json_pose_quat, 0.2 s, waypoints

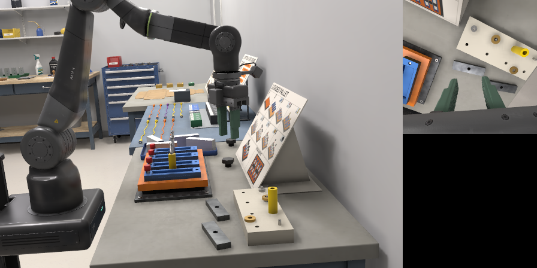R 552 -132 207, -1 1 -100, 50 -86 -1, 38. Base. Camera 449 -1183 454, 3 97 -23, 100 -4 -6
{"arm": {"position": [0.552, -0.132, 0.207], "rotation": [0.006, -0.965, -0.261, 0.002], "gripper": 0.038}, "base": [0.000, 0.000, 0.000]}

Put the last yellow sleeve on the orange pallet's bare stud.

{"arm": {"position": [0.590, -0.180, 0.186], "rotation": [0.002, -0.965, -0.261, 0.000]}}
